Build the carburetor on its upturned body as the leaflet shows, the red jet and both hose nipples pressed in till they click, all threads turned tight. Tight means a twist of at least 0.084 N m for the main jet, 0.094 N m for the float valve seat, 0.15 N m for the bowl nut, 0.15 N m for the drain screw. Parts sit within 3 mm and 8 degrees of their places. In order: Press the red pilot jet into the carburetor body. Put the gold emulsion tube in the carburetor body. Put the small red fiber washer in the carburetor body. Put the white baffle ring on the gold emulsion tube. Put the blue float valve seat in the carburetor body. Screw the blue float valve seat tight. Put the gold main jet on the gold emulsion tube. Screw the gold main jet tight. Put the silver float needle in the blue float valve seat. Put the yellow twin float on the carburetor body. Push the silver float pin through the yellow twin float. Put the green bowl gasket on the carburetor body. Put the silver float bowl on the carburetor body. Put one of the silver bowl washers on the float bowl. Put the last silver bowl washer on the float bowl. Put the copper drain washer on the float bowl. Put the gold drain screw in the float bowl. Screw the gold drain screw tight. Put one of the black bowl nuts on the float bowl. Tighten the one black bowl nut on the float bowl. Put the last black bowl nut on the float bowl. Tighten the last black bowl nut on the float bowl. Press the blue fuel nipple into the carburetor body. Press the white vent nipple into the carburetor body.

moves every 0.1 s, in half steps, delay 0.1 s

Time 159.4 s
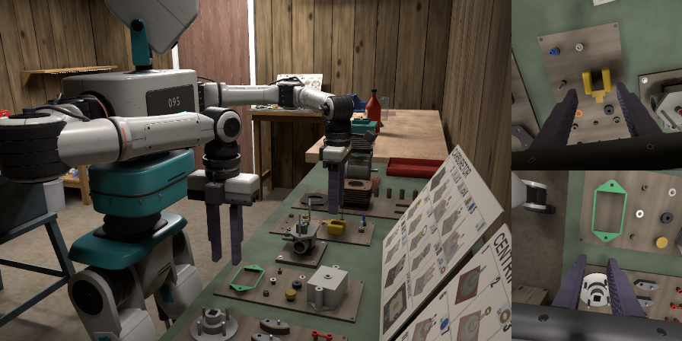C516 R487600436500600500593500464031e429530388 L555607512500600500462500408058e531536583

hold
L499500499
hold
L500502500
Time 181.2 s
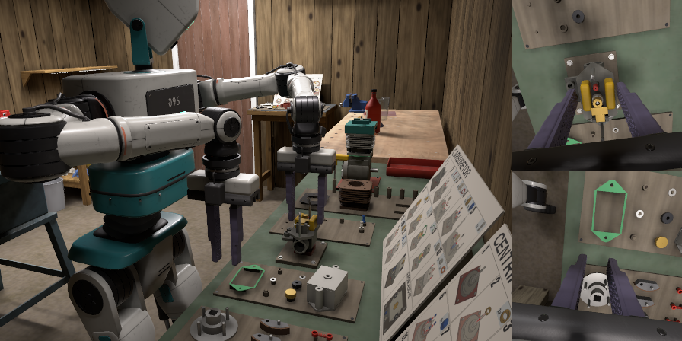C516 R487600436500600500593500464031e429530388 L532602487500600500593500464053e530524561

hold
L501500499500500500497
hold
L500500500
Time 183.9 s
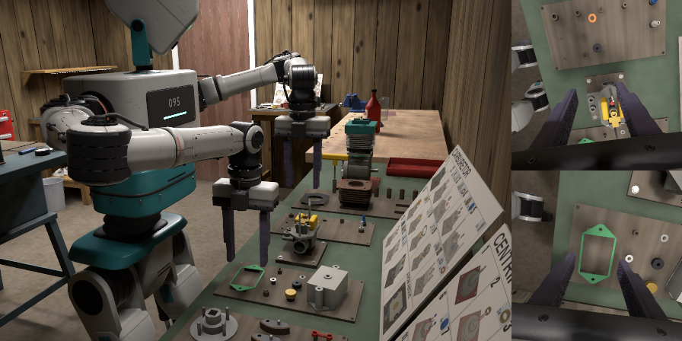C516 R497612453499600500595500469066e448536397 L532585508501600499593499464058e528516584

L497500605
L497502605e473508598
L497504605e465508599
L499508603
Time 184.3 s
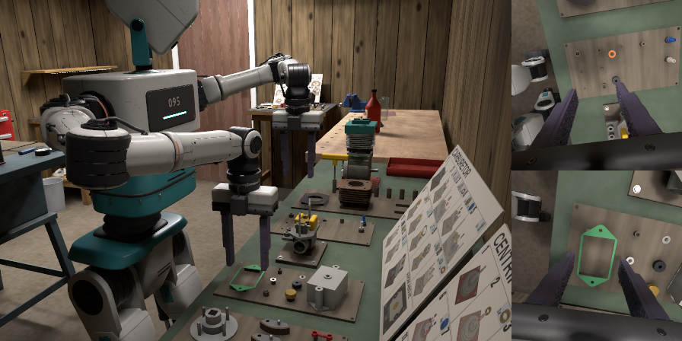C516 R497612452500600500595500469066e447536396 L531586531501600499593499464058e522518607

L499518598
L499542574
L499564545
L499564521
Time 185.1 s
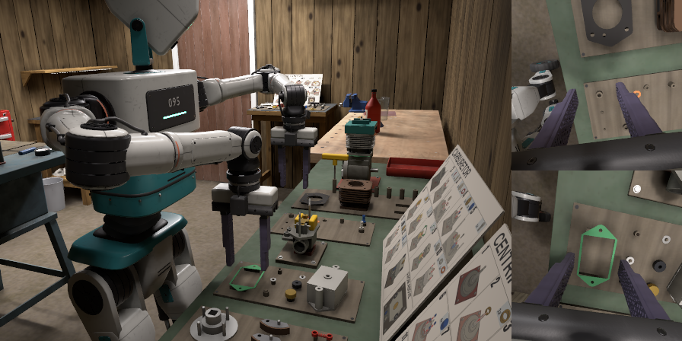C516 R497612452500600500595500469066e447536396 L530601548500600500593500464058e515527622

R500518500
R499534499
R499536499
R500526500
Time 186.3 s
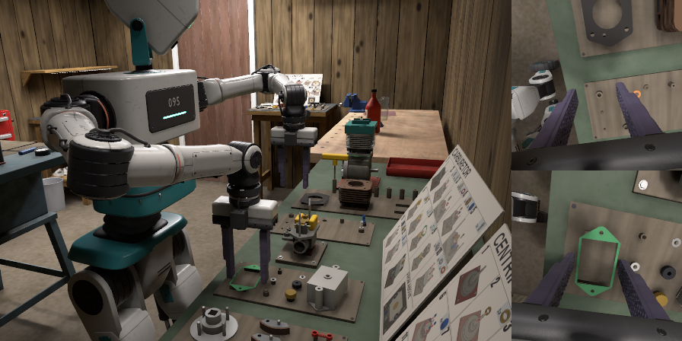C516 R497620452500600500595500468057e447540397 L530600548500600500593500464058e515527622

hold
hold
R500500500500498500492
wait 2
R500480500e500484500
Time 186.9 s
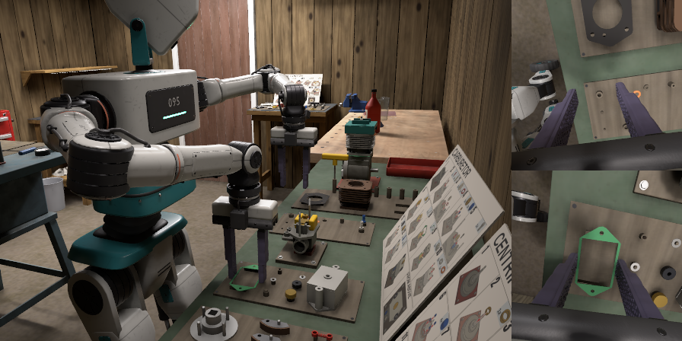C516 R496620452500600500595500469057e447540397 L530600548500600500593500464058e515527622

R500456500e500472497
R501430501e499464499 Le499500501
R503414503e500464500
R512402511501502501500e510450510 L501498499
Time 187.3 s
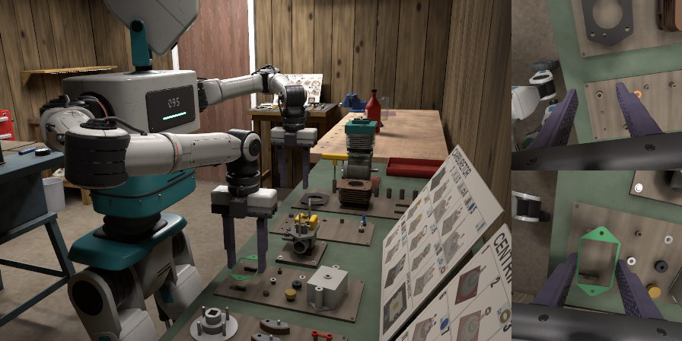C516 R497608452501600500595499469057e447532396 L530600548500600500593500464058e515526622

R522408521e523452519
R541420536499502501500e546462535
R555436549
R565464559500502500500
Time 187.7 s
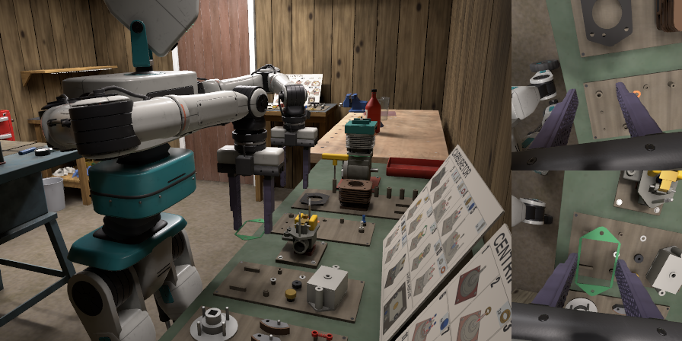C516 R503589458500600500595500468057e456523403 L530600548500600500593500464058e515526621

R574482564501504499500
R577494567
R577498567500504497500
R574502564
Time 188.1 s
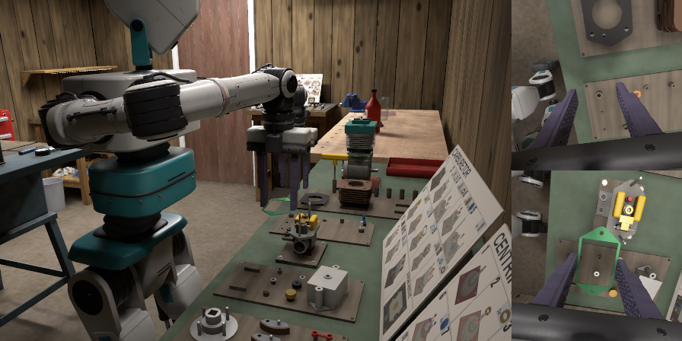C516 R519585473499600500594501466057e470522419 L530601548500600500593500464058e515526621

R565506559500502497500
R545518540
R523526519
R510520504
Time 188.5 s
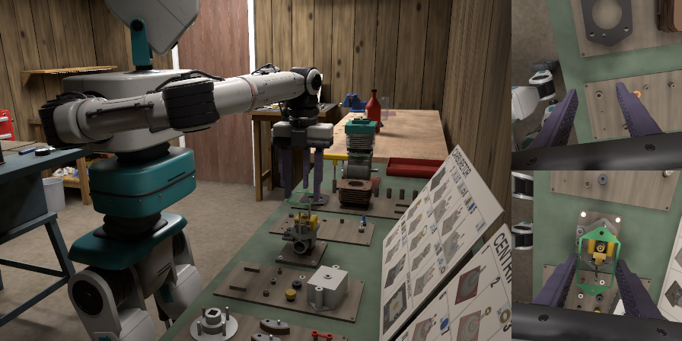C516 R530587483499600500593501464057e477524431 L530601548500600500593500464058e515526621

hold
hold
hold
R500508500
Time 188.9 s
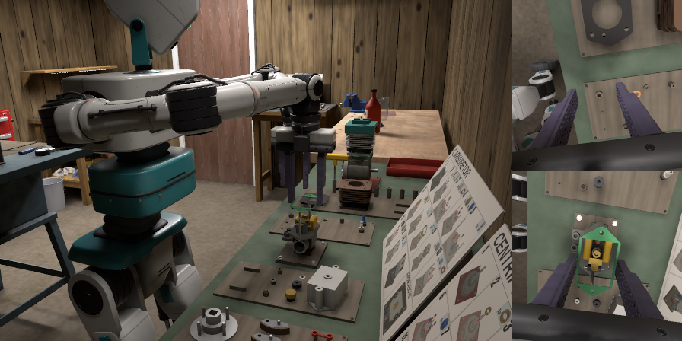C516 R531589484500600500593500464057e477524431 L530601548500600500593500464058e515526622

R499514501
R499518501
R500522500
R501532499
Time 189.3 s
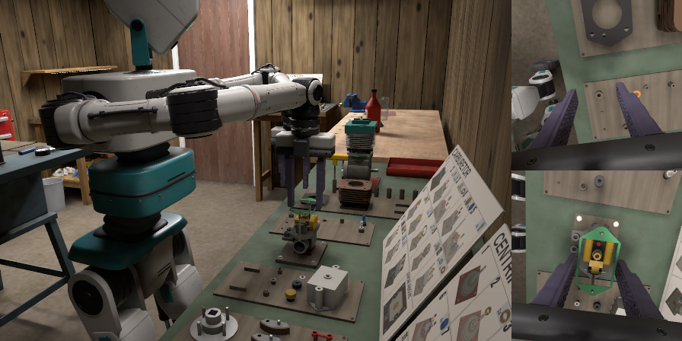C516 R531593484500600500593500464057e477526431 L530601548500600500593500464058e515526622

R500538500
R500532500
R500528500
R500526500
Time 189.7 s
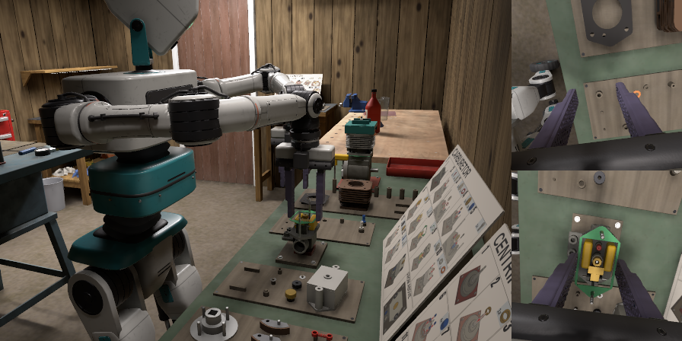C516 R531600484500600500593500464057e478530431 L530601548500600500593500464058e515526622

R500530500
R500526500
R500518500
R500510500
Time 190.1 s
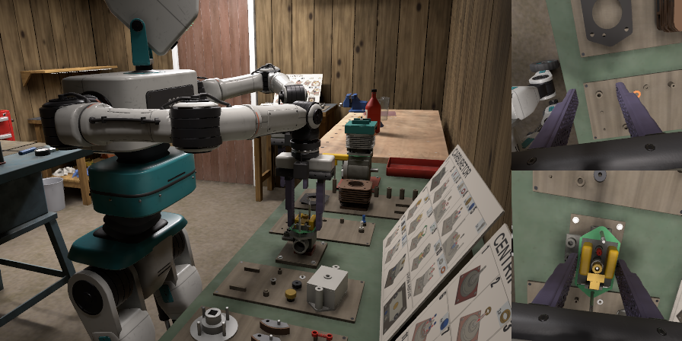C516 R531605484500600500593500464057e478532430 L530600548500600500593500464058e515526622

hold
hold
hold
R500502500
R500500500499502501510
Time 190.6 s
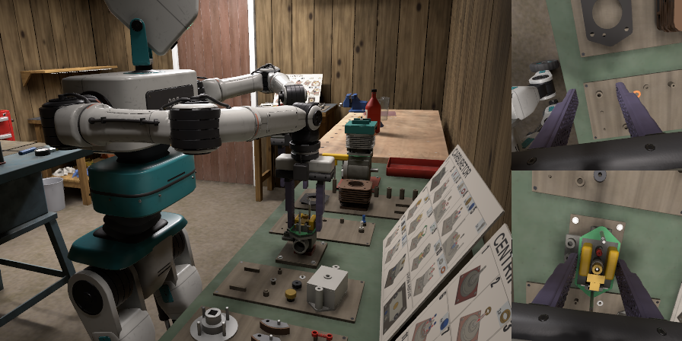C516 R531605484500600501593500464057e478533430 L530601548500600500593500464058e515526622

R500500500499502501509
hold
hold
hold
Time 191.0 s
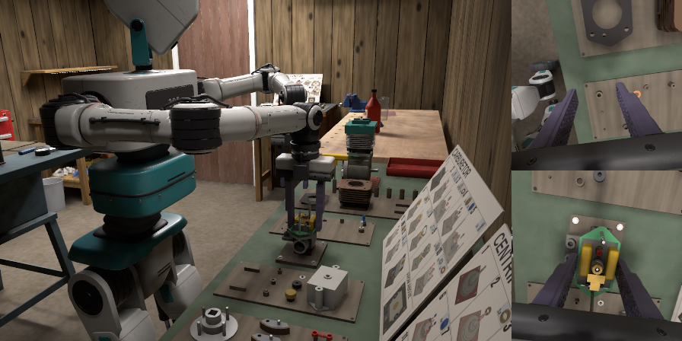C516 R531605484500600500593500464066e478533431 L530601548500600500593500464058e515526622

hold
hold
hold
R500476500
R500450500
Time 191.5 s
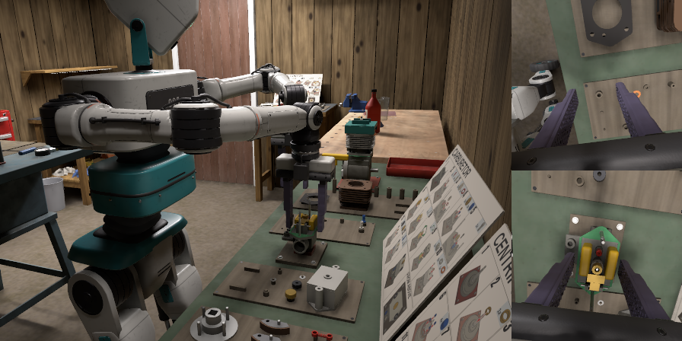C516 R531603484500600500593500464066e478532431 L530601548500600500593500464058e515526622

R500426500
R501414493
R506430459500504500500
R509462420500508500500
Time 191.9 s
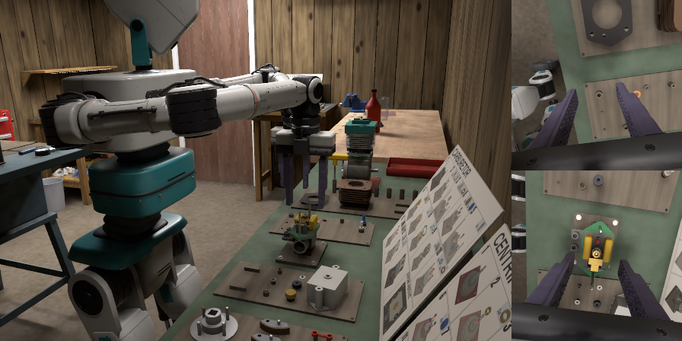C516 R532587480500600500593500462066e476524429 L530601548500600500593500464058e515526622

R510486399500510500500
R512496394500510500500
R512500394499510501500
R511504395499510501500
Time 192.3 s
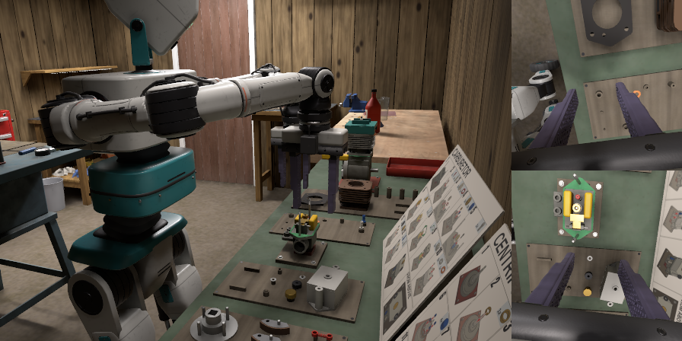C516 R534585458500600500590500456066e470524419 L530601548500600500593500464058e515526622

R511514395500510500500
R511526401500510500500
R509552429
R504574460497504500503
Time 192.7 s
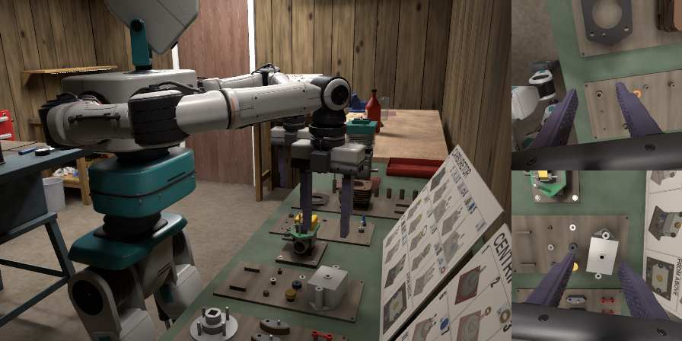C516 R537591438500600501587501450066e466527412 L530600548500600500593500464058e515526622

R501570484
R501550496e497516497
R500526500
hold
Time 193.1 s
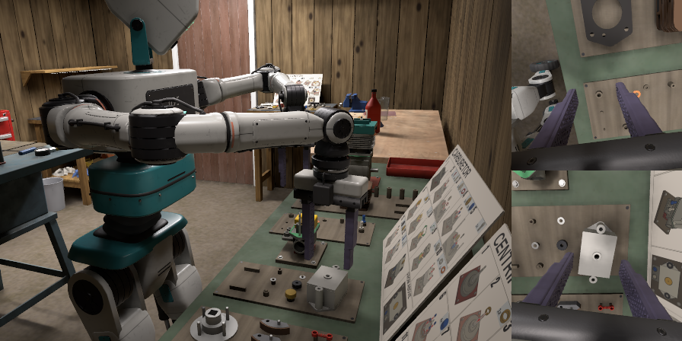C516 R537603435500600500586500449069e466532412 L530600548500600500593500464058e515526622

hold
hold
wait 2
R501516501
R501532501
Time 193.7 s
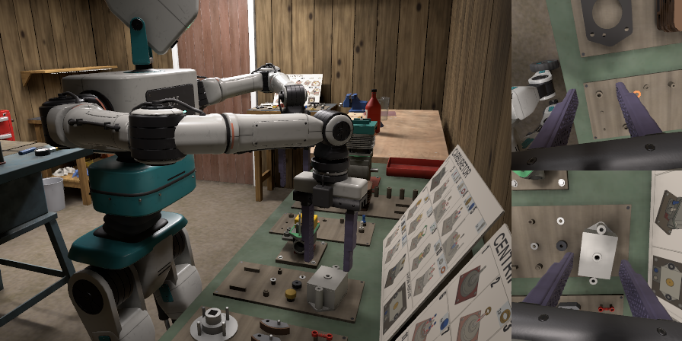C516 R537603435500600499586500449069e466532412 L530601548500600500593500464058e515526621

R500534500
R500528500
R500526500
R500524500
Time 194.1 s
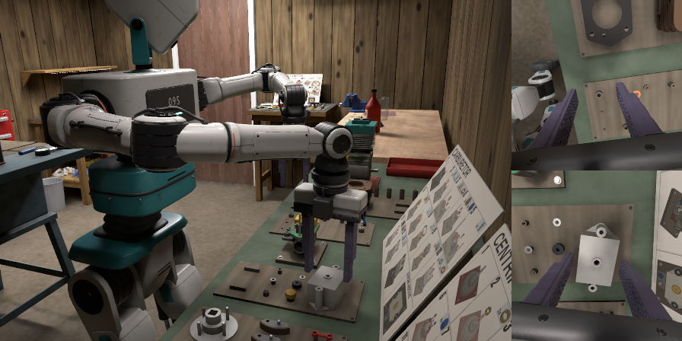C516 R537610436500600500586500449069e466536412 L530601548500600500593500464058e515526621

R500522500
R500520500
R500512500
hold
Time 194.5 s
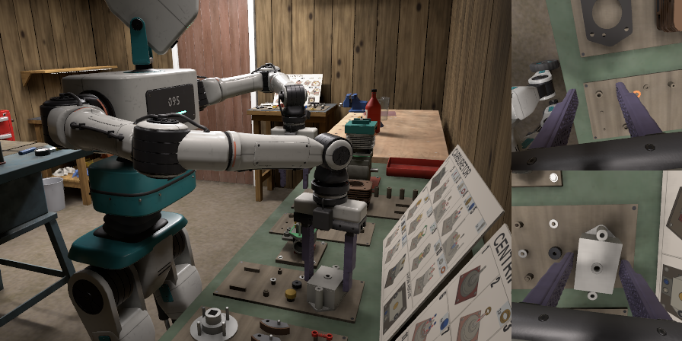C516 R537615436500600499586500449069e466538413 L530601548500600500593500464058e515526621

hold
R500500500501500499482
hold
hold
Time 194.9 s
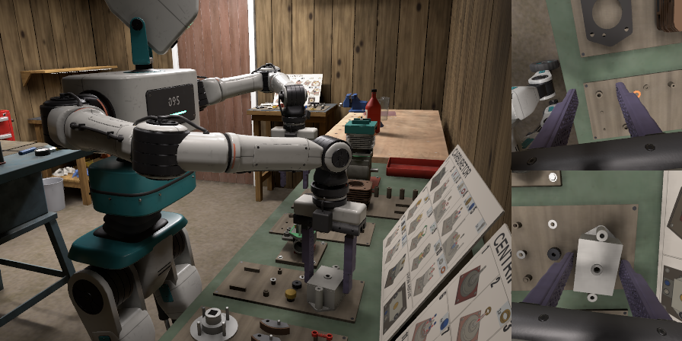C516 R537615435500600500586500449058e466538412 L530601548500600500593500464058e515526621

hold
hold
hold
R500476500
R500452500500500500490
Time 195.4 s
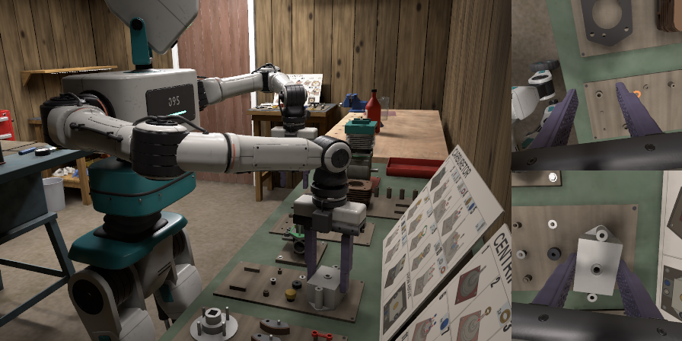C516 R537613436500600500586500449057e466537412 L530601548500600500593500464058e515526622

R501424499
R499406501
R499396516
R497400530499498501500
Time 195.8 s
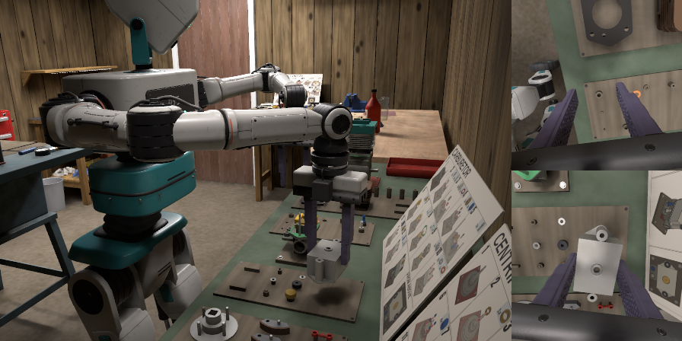C516 R537594437501600500586499449057e465528412 L530601548500600500593500464058e515526621

R495416553499494501500
R492434575501492501500
R490458592501490501500
R487478601500490500500
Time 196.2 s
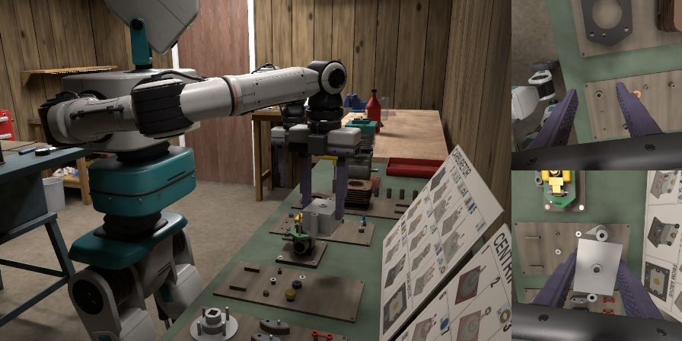C516 R535580452500600500589500454057e469521417 L530601548500600500593500464058e515526621

R489492605500490500500
R489496605500490500500
R489500602500490500500
R489502594501490499500
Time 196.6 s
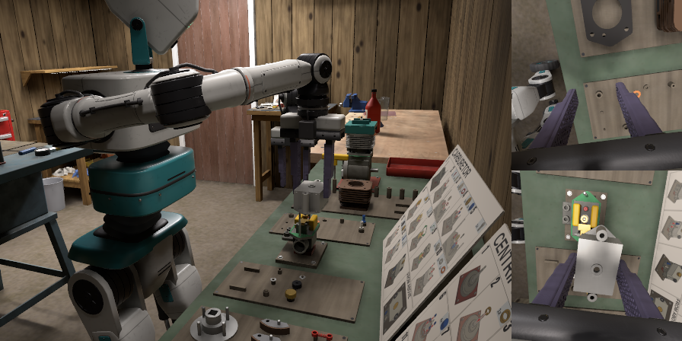C516 R532579474500600499592500461057e475520427 L530601548500600500593500464058e515526621

R492512564
R497520533501498501500e509502520
R500516511
R502504504
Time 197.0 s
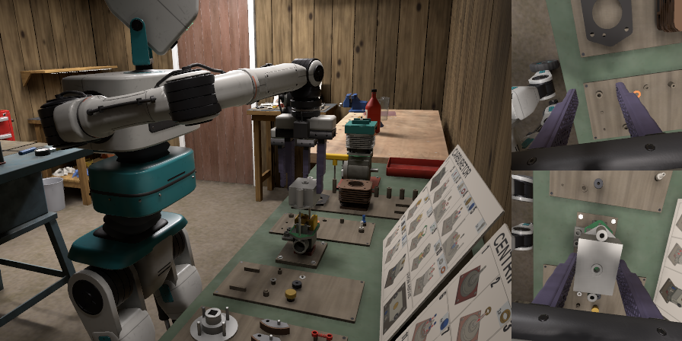C516 R531582484499600500593500463057e477520432 L530601548500600500593500464058e515526621

hold
R499500499
hold
R499506499
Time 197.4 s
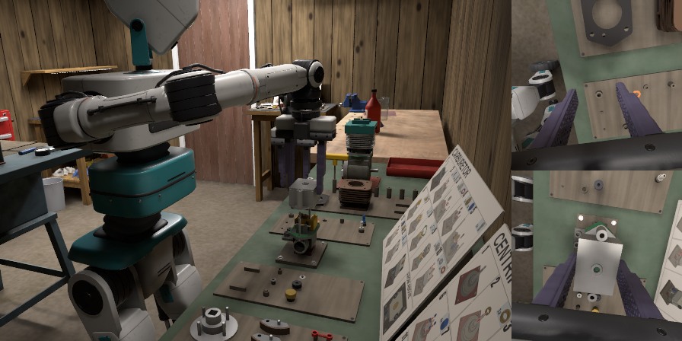C516 R531582484500600500593500464057e477520432 L530601548500600500593500464058e515526622

R499514499
R500518497
R500518497
R500526500
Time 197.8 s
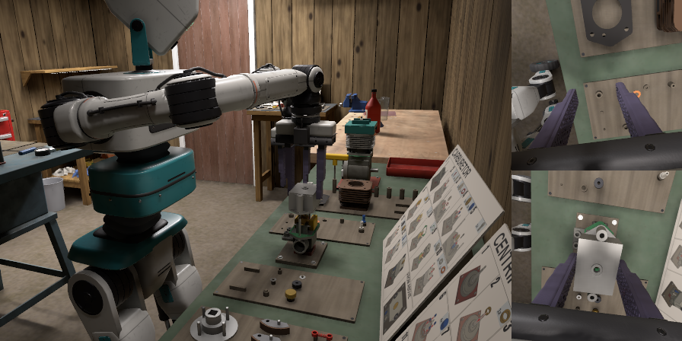C516 R531586484500600500593500464057e477522431 L530601548500600500593500464058e515526622

R500536500
R500536500
R500534500
R500532500
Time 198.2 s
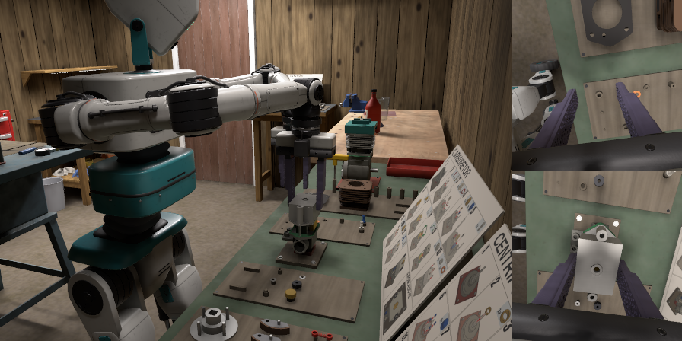C516 R531594484500600500593500464057e478526431 L530601548500600500593500464058e515526622

R500528500
R500522500
R500516500
hold
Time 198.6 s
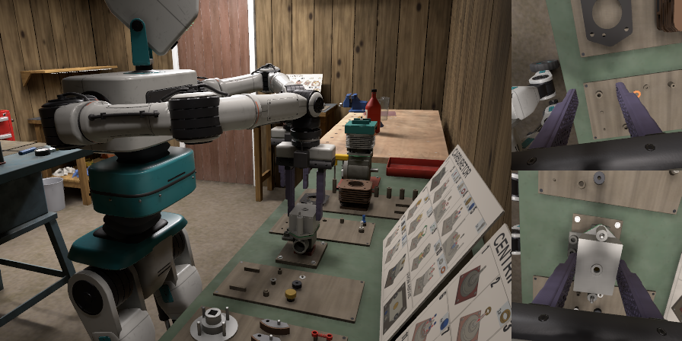C516 R531599484500600500593500464057e478528431 L530601548500600500593500464058e515526622

hold
hold
hold
R500500500500500500510
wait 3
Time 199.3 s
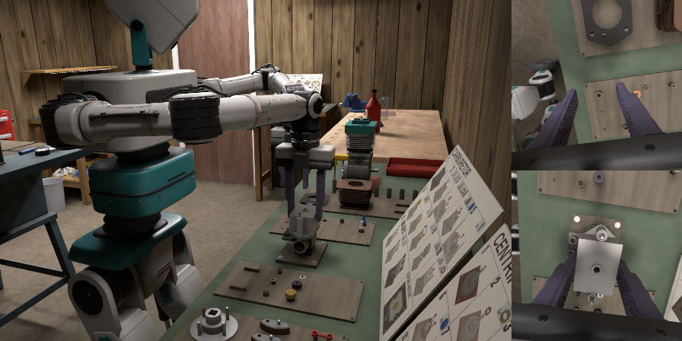C516 R531599484500600499593500463066e478528431 L530601548500600500593500464058e515526622

hold
hold
R500480500
R499458499500498500496
R493440487
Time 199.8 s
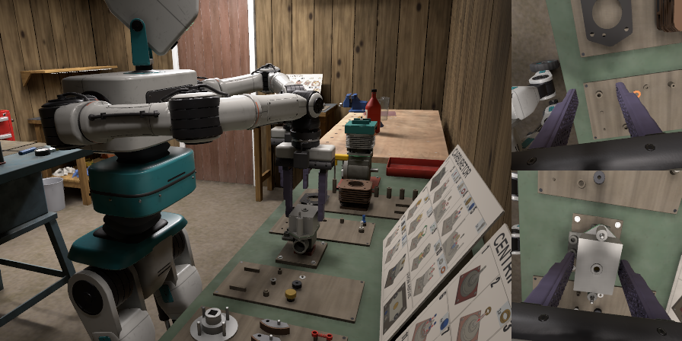C516 R531596484500600500593500464067e478526431 L530601548500600500593500464058e515526622

R484438474500500500484
R469458449
R455486425500500500472
R448500415
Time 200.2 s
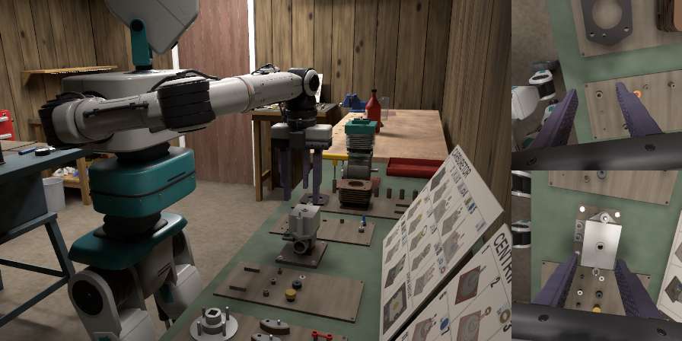C516 R526585475500600499593499464040e471522420 L530601548500600500593500464058e515526622

R448506415501500501489
R449516417
R452530422500500503494
R461554436
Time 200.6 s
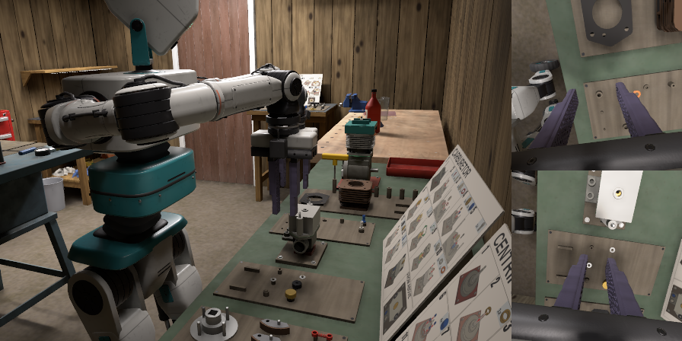C516 R515588457501600500593499464022e457525404 L530601548500600500593500464058e515526622

R473574456499500501500
R485584478
R496584493e498534496
R500568500e506526500
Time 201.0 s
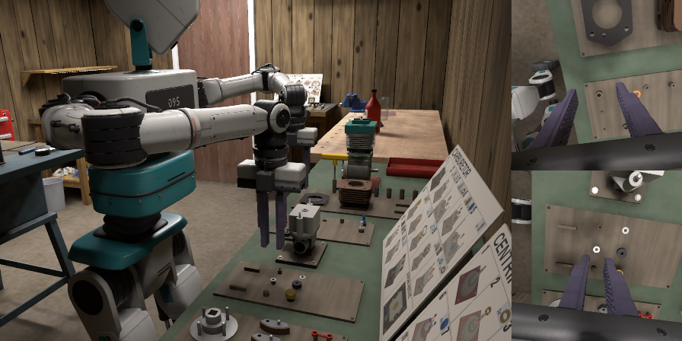C516 R510604449500600500593500464022e453533400 L530601548500600500593500464058e515526622

R500546500e500516500
R500522500
hold
hold
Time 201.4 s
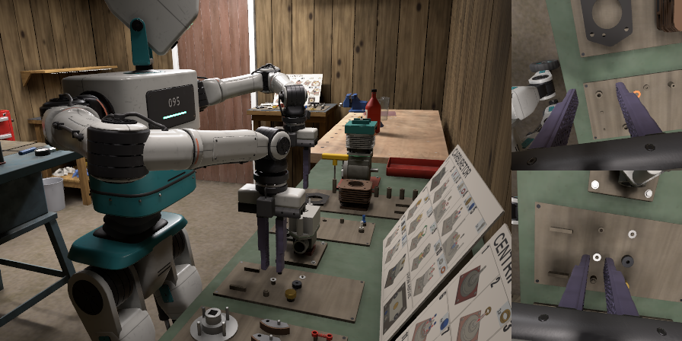C516 R510612449500600500593500464022e454535400 L530600548500600500593500464058e515526622

hold
R500518500
R500534500
R500536500
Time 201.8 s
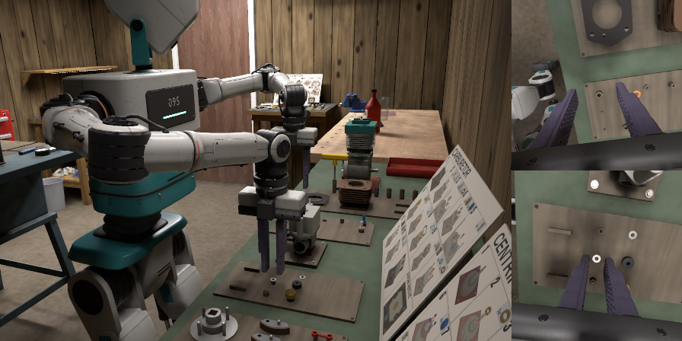C516 R510616449500600500593500464022e454537401 L530601548500600500593500464058e515526622

R500526500
R500514500
R500506500
hold
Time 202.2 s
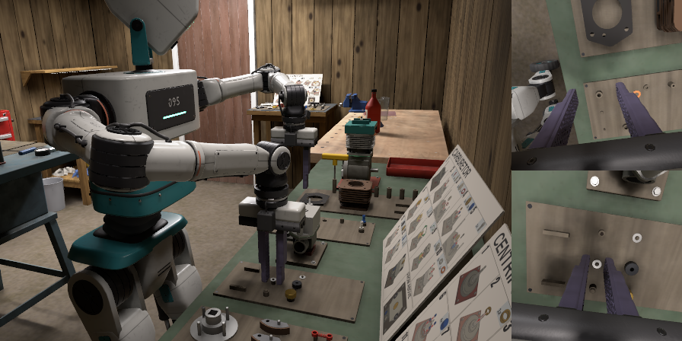C516 R510620449500600500593500464022e454539401 L530601548500600500593500464058e515526622

hold
R500498500500500500489
hold
hold
hold
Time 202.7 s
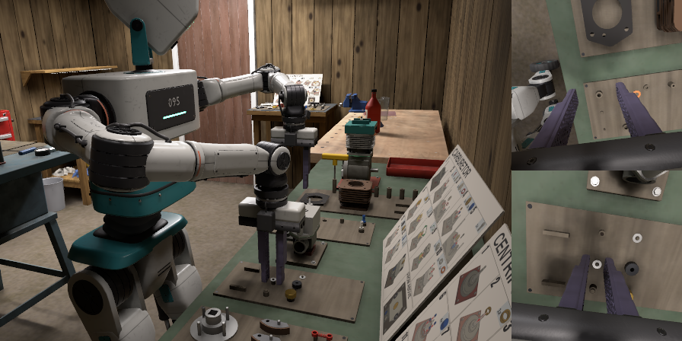C516 R510620449500600500593500464013e454539401 L530601548500600500593500464058e515526622

hold
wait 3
R500492500
R500480500
R500460500
